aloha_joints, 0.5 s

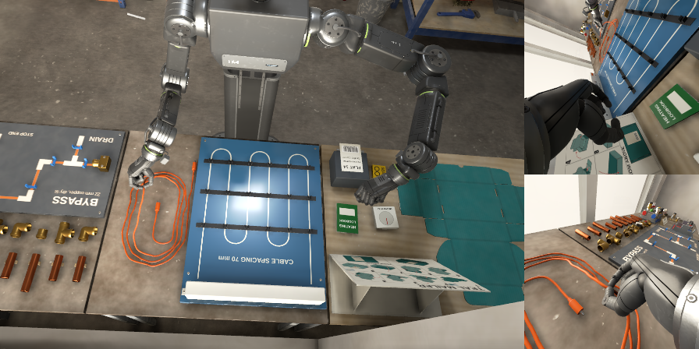R joints -12 12 3 122 -18 -75 84, 441 -326 65, 46 13 -88, 31 -95 2, 0, tips 15 32 90, 16 44 92, 6 38 53, -8 36 47, -18 35 43. L joints 47 80 -58 97 117 -50 -93, 493 371 183, 42 4 -91, -9 100 0, 13, tips 14 -22 91, 14 -57 92, 5 -37 62, -8 -34 56, -18 -33 50. Torso joints 782. Base. Camera 914 -16 1137, -46 6 -89, -3 100 9
[0.825, 1.400, -1.013, 1.693, 2.043, -0.877, -1.626, 0.16, 0.014, -0.022, 0.091, 0.014, -0.057, 0.092, 0.005, -0.037, 0.062, -0.008, -0.034, 0.056, -0.018, -0.033, 0.050, -0.212, 0.204, 0.056, 2.124, -0.320, -1.307, 1.463, 0.00, 0.015, 0.032, 0.090, 0.016, 0.044, 0.092, 0.006, 0.038, 0.053, -0.008, 0.036, 0.047, -0.018, 0.035, 0.043, 0.782, 0.000, 0.000, 0.000]

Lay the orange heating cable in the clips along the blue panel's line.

[0.825, 1.399, -1.014, 1.692, 2.042, -0.877, -1.627, 0.16, 0.014, -0.022, 0.091, 0.014, -0.057, 0.092, 0.005, -0.036, 0.063, -0.008, -0.034, 0.055, -0.017, -0.032, 0.050, -0.236, 0.531, 0.106, 2.302, 0.151, -1.130, 1.158, 0.00, 0.015, 0.040, 0.086, 0.018, 0.034, 0.086, 0.006, 0.037, 0.053, -0.008, 0.036, 0.047, -0.018, 0.034, 0.043, 0.782, 0.000, 0.000, 0.000]
